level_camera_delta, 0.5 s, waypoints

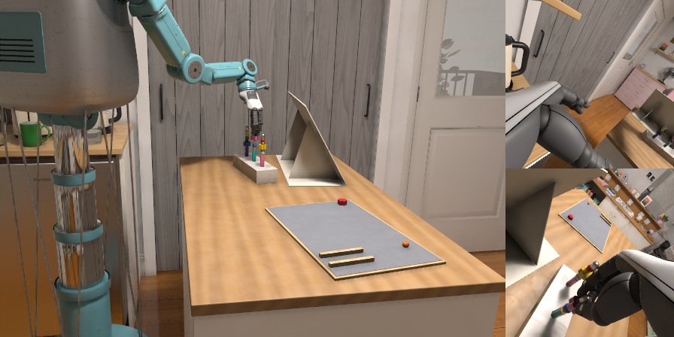R 12 307 1605, -1 100 0, 23 0 -97, 6, tips 15 36 124, 24 57 126, 7 58 125. L -676 164 1769, 85 37 -38, -36 -12 -93, 96, tips 15 12 123, 21 -106 124, 4 -106 125. Base. Camera 463, 0 27 96, 100 -2 0

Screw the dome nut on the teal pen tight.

R500500499500454500509t500495500i500505500m499505500 Lt500500500 B500500500
